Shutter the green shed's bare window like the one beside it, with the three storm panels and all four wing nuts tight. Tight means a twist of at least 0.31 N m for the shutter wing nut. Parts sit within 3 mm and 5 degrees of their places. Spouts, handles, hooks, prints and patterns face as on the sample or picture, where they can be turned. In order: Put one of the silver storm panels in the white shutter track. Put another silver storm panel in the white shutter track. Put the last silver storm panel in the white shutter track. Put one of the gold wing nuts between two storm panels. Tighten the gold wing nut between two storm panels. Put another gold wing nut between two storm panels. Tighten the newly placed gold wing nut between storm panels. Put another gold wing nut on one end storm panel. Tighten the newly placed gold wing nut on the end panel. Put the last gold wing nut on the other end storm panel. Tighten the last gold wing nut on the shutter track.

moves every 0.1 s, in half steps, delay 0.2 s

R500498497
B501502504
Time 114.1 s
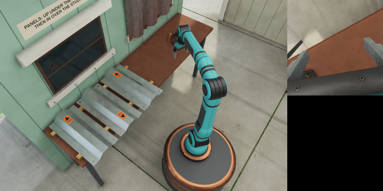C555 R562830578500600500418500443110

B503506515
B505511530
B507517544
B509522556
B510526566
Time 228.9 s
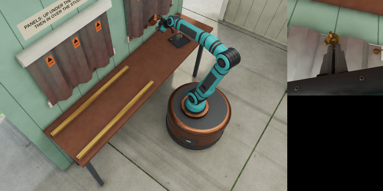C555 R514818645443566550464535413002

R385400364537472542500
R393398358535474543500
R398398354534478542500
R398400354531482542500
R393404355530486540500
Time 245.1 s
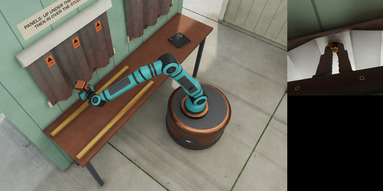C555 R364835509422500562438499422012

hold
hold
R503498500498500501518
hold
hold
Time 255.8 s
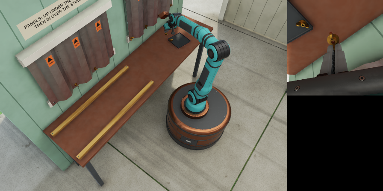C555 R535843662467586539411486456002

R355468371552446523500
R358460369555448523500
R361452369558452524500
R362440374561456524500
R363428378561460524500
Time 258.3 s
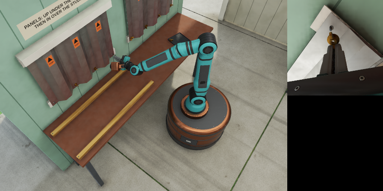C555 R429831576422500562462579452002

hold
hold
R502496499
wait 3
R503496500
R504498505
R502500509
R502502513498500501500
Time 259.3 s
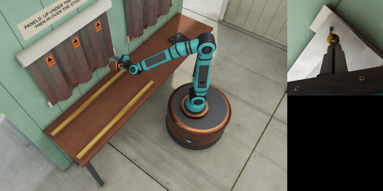C555 R428831577421500562462579452002

R501502514
R501502514
R500500513
R497500512
R496500511
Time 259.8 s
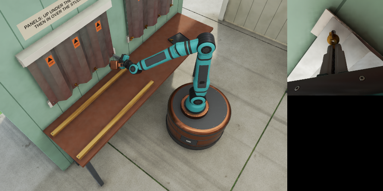C555 R428832580421500562462579452002

R494500512
R493498510
R490496510
R490496510
R490496510
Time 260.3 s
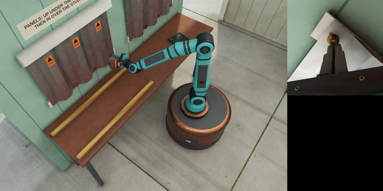C555 R426832582421500562462579452002

R492496509
R494496505
R497496502500502500500
hold
hold
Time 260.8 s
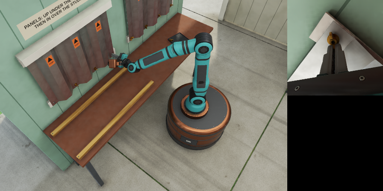C555 R425832584422500562461579452002

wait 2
R501492502473500520500
R505490504445500544500
R506488505421500562500
R508488507417500565540
R506492505436500551540
R505494504461500532535
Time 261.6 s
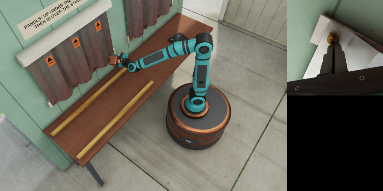C555 R425832584422500562450560437002

hold
R504500502500500500500
R506516505537500472500
R512534509574500442500
R515548514606500418500
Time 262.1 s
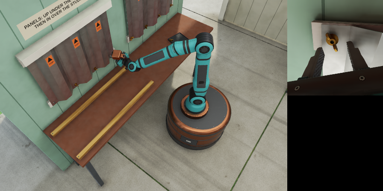C555 R425831585422500562440528425046

R520552520620500407500
R524550525627500402500
R522544523622500406500
R509540506590500430500
R494538485553500457500
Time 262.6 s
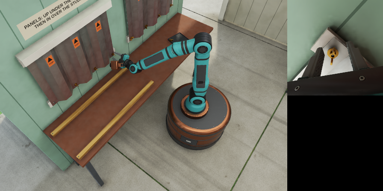C555 R428839588422499562469587462046

R475524464
R464508452
R464480452
R475458464
R495448486
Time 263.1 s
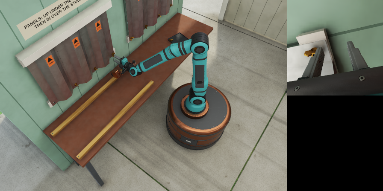C555 R426846586421500562500600500046

R514446512
R529460536
R539480548
R538508547
R532530539
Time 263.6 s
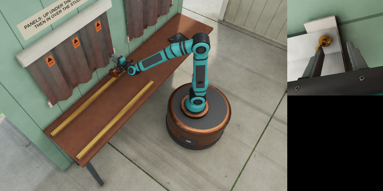C555 R425838584421500562500600500045

R514546515
R496550491
R479538468
R465518454
R463492451
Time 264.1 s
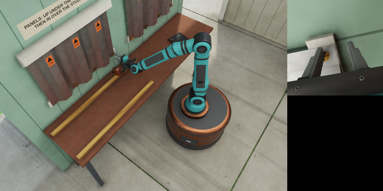C555 R429843590421500562500600500046

R469468456
R486450478
R506446501
R523454528
R537472542
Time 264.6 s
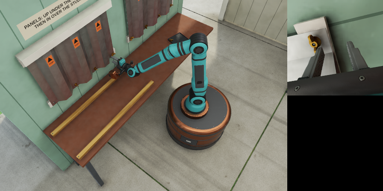C555 R423843582422500562500600500045

R539498548
R535522543
R521540524
R503548500
R485542476
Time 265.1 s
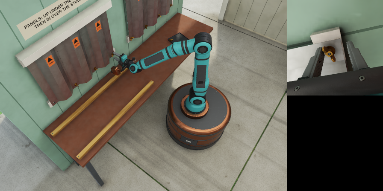C555 R428839589421500562500600500046

R470528457
R463502451
R465478451
R480456470
R497446492
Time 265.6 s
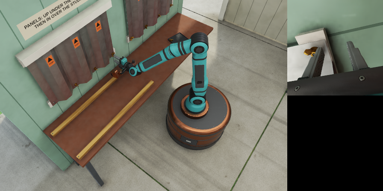C555 R425846586422500562500600500046

R516450518
R531462537
R541488547
R541512547
R530534533
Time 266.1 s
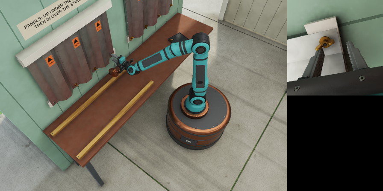C555 R424838585421500562500600500045

R511546512
R489546486
R473536465
R464512452
R461488449
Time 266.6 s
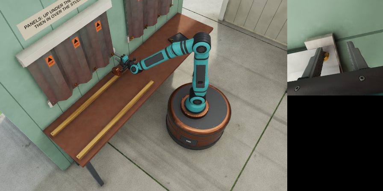C555 R428843590421500562500600500046

R474462462
R490450483
R510448510
R527456530
R538478544
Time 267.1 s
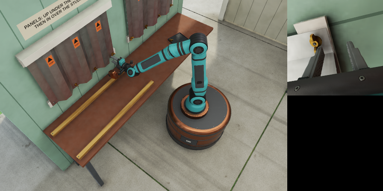C555 R422841583421500562500600500045

R541498547
R527496532
R508484511
R490474487
R483474478
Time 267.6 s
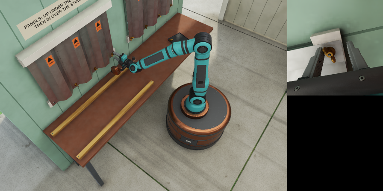C555 R428838589421500562500600500046

R484482479
hold
hold
hold
hold
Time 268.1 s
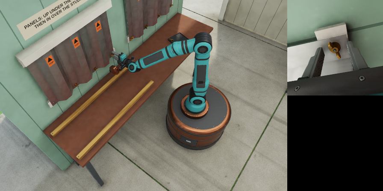C555 R425835587421500562500600500046

R501496502500500500487
R501494504500500500460
R501494504500500500466
hold
hold
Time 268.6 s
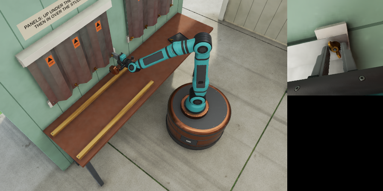C555 R425835587421500562500600500012

R501496502494500505500
R501496502466500528500
R501496502431500555500
R501496502404500575500
R501496502391500585500
R501496502389500586500
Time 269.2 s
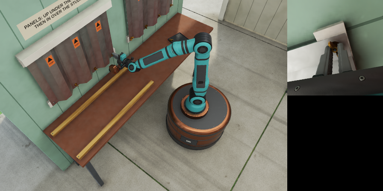C555 R425835587421500562490599487012

R501496502393500584500
R501496502399500579500
R501498502407500573500
R501498502417500565500
R501498502427500555500
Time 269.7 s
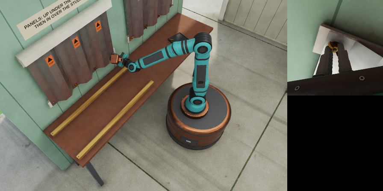C555 R425835587421500562446550432012

R501498502447500540500
hold
hold
hold
hold
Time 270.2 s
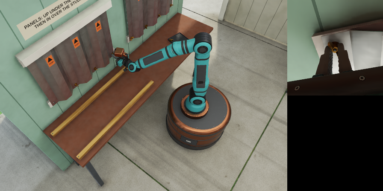C555 R425835587422500562438499422012

hold
R500498500494500505518
hold
hold
hold
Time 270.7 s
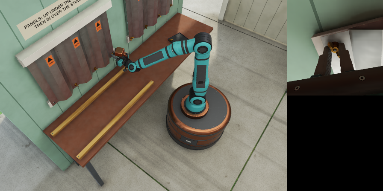C555 R425835587422500562438497422027

hold
R504496499
hold
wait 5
R516496491
R530496477
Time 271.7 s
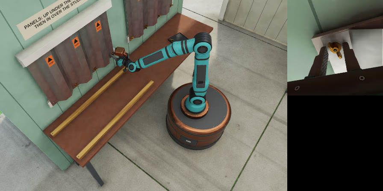C555 R425835588422500562438494422030

R559498455
R585496436
R604474432498498504500
R612448446491498512497
R605424496473492520500
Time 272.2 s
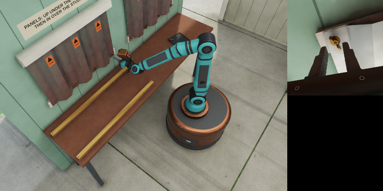C555 R433835581422500562438494422030

R590416550453488528500
R575432593435486527500
R567460615421486522500
R569492621414492515500
R574518625410498507500
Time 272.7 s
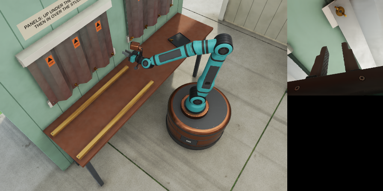C555 R452822587417505556447462424027

R587538622408506501500
R594548617412514496500
R590548600425518494500
R581542581438520491500
R571538567450518493500
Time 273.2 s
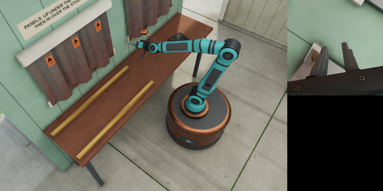C555 R467827609418533547447426459027

R571538564453520491500
R587542575446528488500
R609542588438538484497
R630538600432548483500
R642528606430554480500
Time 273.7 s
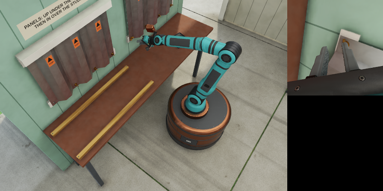C555 R480834620425551543440420491026

R652520606433560478500
R657510605436564478500
R663502600440568477500
R667498595445570477500
R669494588446572475500
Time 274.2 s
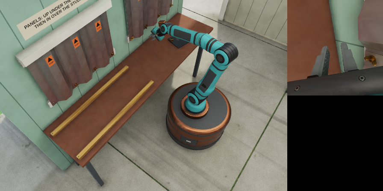C555 R506839640447577537439436546024

R670490582449574476500
R668490576451576475500
R664494571454578475500
R658502566455578474500
R647514565458578474497
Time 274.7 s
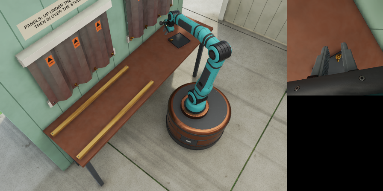C555 R538839656475594525465467588024

R619544568458572474497
R583576570463564478500
R533604567472546483500
R491614557
R473598540494510495500
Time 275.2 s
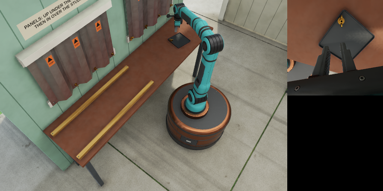C555 R561845669497600504508496600021

R472572526
R482542513
hold
hold
hold
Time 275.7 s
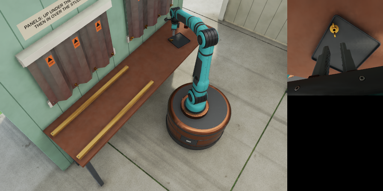C555 R558861676500600499516501599021

R500498500
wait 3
R503516498501504502500
R503534498501508502500
R505556496501512502500
R505566496500514500500
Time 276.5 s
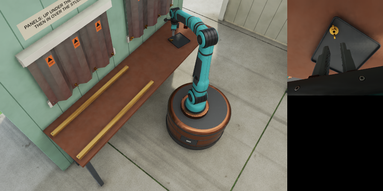C555 R557863676500600500516500599021

R505566496500512500500
R503558498500510500500
R503548498
R502538499
R502526499
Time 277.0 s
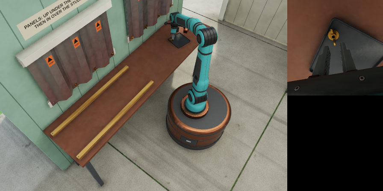C555 R558875675500600500524500597021

hold
hold
hold
R502498499500500500479
hold
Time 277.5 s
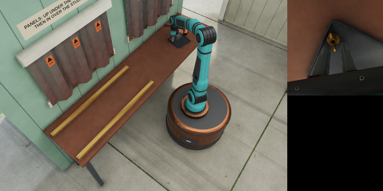C555 R558879675500600500525500597021

hold
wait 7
R500484500
R502466499
R506432495
R512400486500498500500
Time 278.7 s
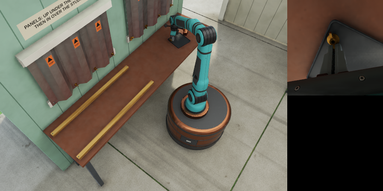C555 R558879675500600500525500597002

R504376462508488504500
R485372436516474511500
R449400409525454516500
R414438389528438521500
R387478380530426523500
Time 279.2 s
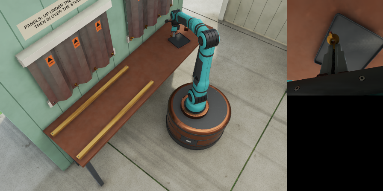C555 R558862672498600503520498598002

R373502375531420524500
R369516376531418524500
R368522374532418523500
R364524377532418523500
R363522378534418522500
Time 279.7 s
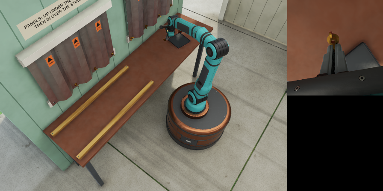C555 R538856650480596517476478595002

R358514384536418521500
R352504386538420521500
R347496387540424520500
R348490379540426520500
R354484370537428519500
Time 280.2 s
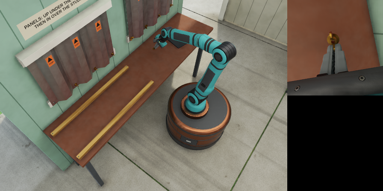C555 R511859628458588521437454563002

R361480362537430519500
R369478353537434519500
R377474347537436519500
R387470340538438521500
R395466334540438523500
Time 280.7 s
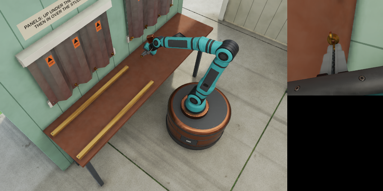C555 R483857604439577518424436515002

R402462331541440524500
R407458327542442526500
R410454327546444528500
R407452330549446528500
R400454335550450527500
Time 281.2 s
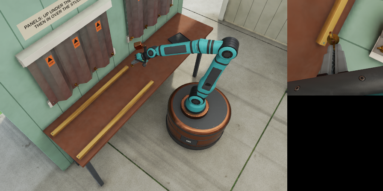C555 R462851573423564510437429468002

R393458338549456525500
R385464341548460524500
R381468342547464522500
R379472343548468521500
R376474343551472521500
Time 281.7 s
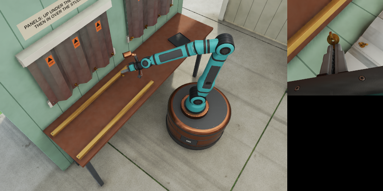C555 R443844543412548502465439429002

R376476346554478522500
R376478348560482523500
R372474354562488523500
R371472359565492523500
R368468364567498522500
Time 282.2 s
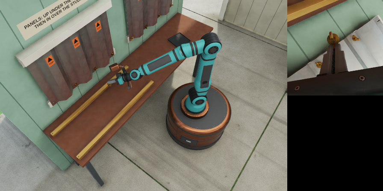C555 R419840515407536500486464408002

R368468369568504521500
R366468373570510517500
R366470376572516516500
R367474380574522512500
R369478383575530506500
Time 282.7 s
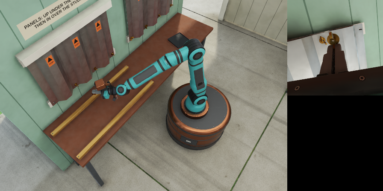C555 R394834489403521512489506401002

R382482391574538499500
R396486396574546492500
R408492399569550485500
R411500399563550480500
R399506409552542479500
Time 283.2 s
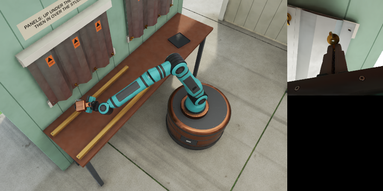C555 R369830468407506537471551419002

R382510426538530481500
R375506474524518489500
R382502526
R405498557
R432496559
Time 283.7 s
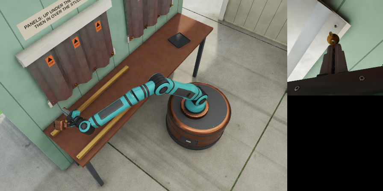C555 R347831451421501562462578450002

R459496539
R478498521500500500500
hold
hold
hold
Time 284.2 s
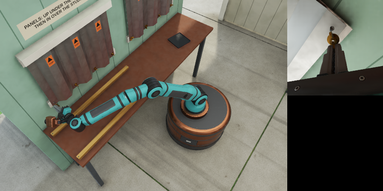C555 R336831459421500562462579452002

hold
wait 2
R504496502
R502496503
hold
hold
